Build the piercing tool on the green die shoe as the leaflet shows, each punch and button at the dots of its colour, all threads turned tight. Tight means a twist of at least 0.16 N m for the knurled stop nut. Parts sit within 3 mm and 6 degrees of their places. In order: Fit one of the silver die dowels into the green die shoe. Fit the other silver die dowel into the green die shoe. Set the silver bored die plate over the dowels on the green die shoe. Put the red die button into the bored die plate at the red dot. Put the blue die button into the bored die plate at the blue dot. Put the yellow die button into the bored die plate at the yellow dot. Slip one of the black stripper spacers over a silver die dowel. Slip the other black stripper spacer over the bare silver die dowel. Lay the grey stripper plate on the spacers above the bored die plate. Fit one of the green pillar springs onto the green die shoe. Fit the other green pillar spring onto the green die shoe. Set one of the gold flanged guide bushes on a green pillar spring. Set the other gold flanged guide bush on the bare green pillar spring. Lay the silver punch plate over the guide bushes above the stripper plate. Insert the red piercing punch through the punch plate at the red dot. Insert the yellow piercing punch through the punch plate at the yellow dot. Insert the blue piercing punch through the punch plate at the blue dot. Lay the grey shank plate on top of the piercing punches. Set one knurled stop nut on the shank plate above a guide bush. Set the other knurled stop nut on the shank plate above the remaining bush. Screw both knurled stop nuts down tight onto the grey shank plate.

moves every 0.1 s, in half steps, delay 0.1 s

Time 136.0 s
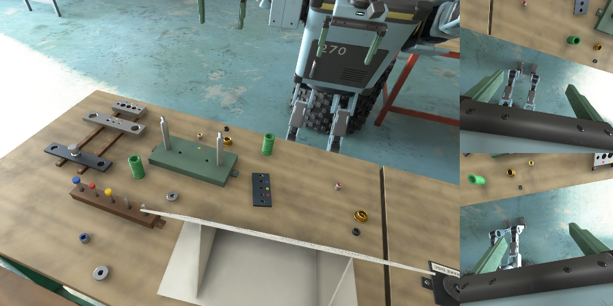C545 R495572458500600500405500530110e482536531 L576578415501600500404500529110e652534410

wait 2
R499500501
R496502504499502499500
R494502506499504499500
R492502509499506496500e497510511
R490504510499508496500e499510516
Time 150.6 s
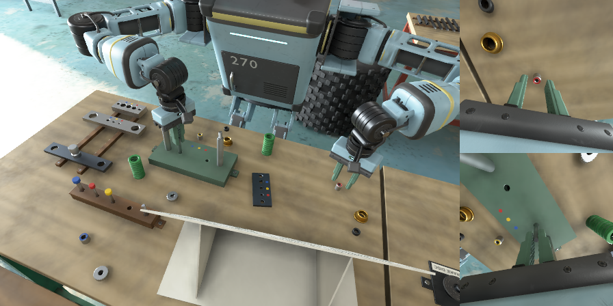C545 R464638395500600500430500428009e403578442 L584646368501600500427500568032e655575392

R500522500
R500518500
R500510500
hold
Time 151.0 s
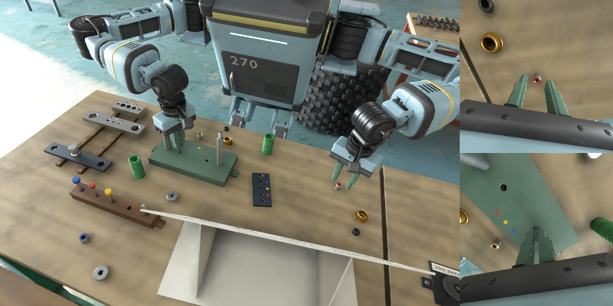C545 R464642395499600500430500428009e404580442 L584646368501600500427500568032e655575392

hold
R500502500500500500512
hold
hold
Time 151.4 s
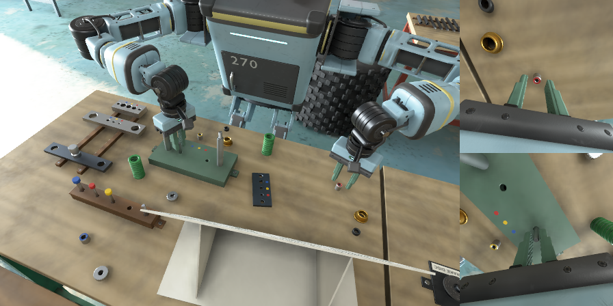C545 R464642395499600500430500428021e404580442 L584647368501600500427500568032e655575392

hold
R500490500
R500470500
R497450489500508500500
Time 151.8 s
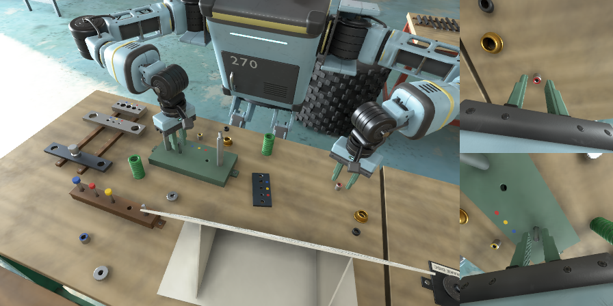C545 R464638395500600500430500429021e403579442 L584646368501600500427500568032e655575392

R490442465500522500500e508464489
R485450435500538500505
R479474410501552501500
R475494394503562500500
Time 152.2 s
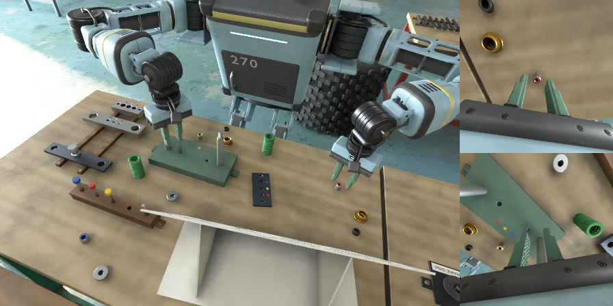C545 R461629383499600500414500449026e407573437 L584646368501600500427500568032e655574392

R473502390500566500500
R473504390500566500500e547498451
R473504390500566500500
R473504393499564501500
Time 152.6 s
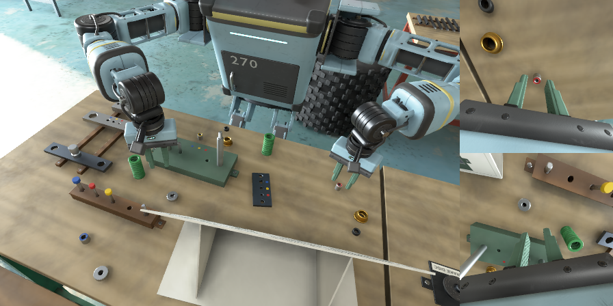C545 R455629359500600502400500496026e418574426 L584646368501600500427500568032e655574392

R476506401499558501500
R479508413499550501500
R486516439499536501500
R491524463499522501500
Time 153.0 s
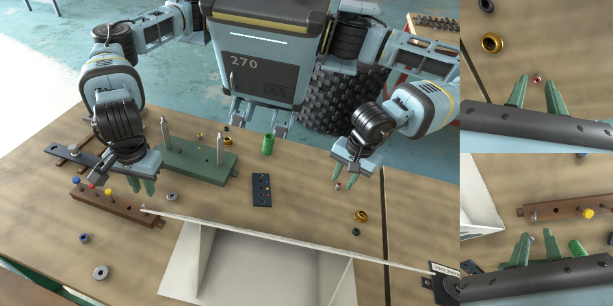C545 R450631342500600502405500532026e432575416 L584646367501600500427500568032e655574392

R494518483499510501500
hold
R500502500
hold
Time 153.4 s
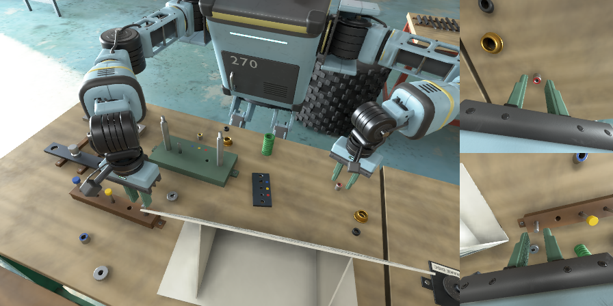C545 R450633340500600501407499536026e434577415 L584646368501600500427500568032e655574392

R500504500
R500516500
R500530500
R501536501
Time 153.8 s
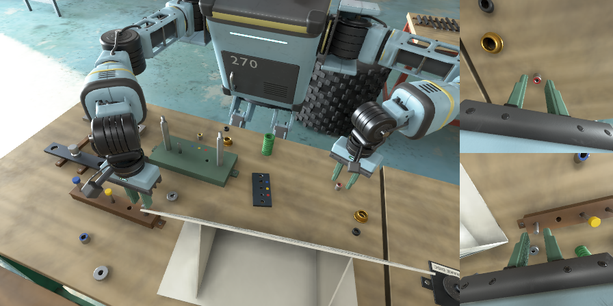C545 R450638340500600501407499536026e434579415 L584646368501600500427500568032e655574392

R500532500e501510501
R500520500
R500506500500500500474
hold
